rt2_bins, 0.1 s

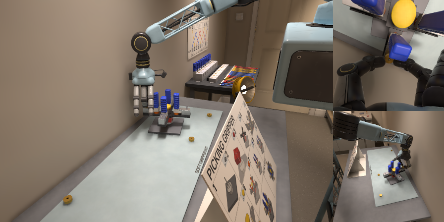R 693 -215 124, 0 1 -100, -49 87 0, 17, tips 0 -19 158, 30 124 158, 0 21 160, -30 124 158. Camera 173 515 505, 44 -79 -43, -88 -47 -4

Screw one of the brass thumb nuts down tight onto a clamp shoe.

0 128 128 128 128 128 121 251 128 130 127 128 126 129 128 125 126 128 127 129
